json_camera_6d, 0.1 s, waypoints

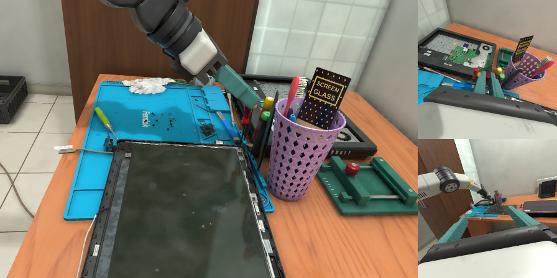R -547 -33 91, 82 -15 55, 55 50 -67, 110. L 67 -71 541, 69 51 51, 19 55 -81, 11. Camera 343, 12 -83 -54
{"right": {"position": [-0.547, -0.033, 0.091], "rotation": [0.175, -0.850, -0.497, 0.547, 0.503, -0.669], "gripper": 0.110}, "left": {"position": [0.067, -0.071, 0.541], "rotation": [0.698, -0.660, -0.278, 0.195, 0.549, -0.813], "gripper": 0.011}}

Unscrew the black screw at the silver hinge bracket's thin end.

{"right": {"position": [-0.547, -0.033, 0.091], "rotation": [0.175, -0.850, -0.496, 0.546, 0.503, -0.670], "gripper": 0.110}, "left": {"position": [0.067, -0.072, 0.543], "rotation": [0.712, -0.623, -0.323, 0.101, 0.546, -0.832], "gripper": 0.000}}
